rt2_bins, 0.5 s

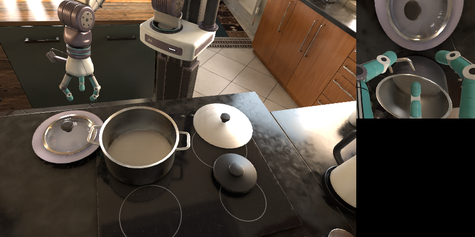R 564 16 196, 19 0 -98, -95 25 -19, 56, tips 0 -34 123, 31 18 123, -30 17 123. Camera 903 501 692, -63 -28 -73, -51 86 10

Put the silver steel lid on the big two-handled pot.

0 66 198 145 127 133 170 136 128 128 128 128 128 128 128 128 128
